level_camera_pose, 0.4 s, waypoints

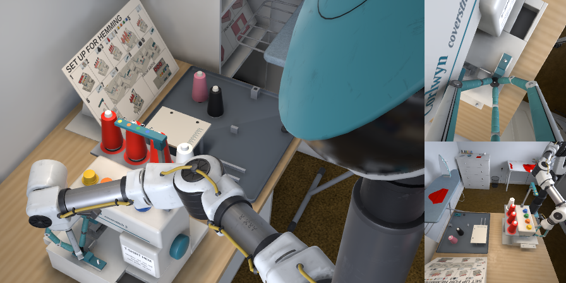R -338 1355 926, 5 99 9, -57 11 -82, 16, tips 0 -15 200, 12 7 199, -12 7 199. Base. Camera 2243, 0 72 69, 100 0 0
R416839482505599509443511418016t500500500i500500500m500500500 B500500500

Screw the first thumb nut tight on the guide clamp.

R416840482506599510401505512019t500501500i501501501m496499502
